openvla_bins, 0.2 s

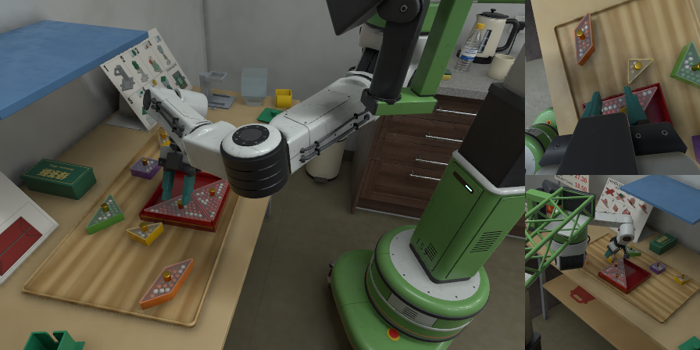R -214 55 794, -18 97 18, -96 -22 20, 42. Base. Camera 667, 4 -78 -63

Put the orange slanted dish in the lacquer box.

132 147 105 126 150 144 114 128 128 128
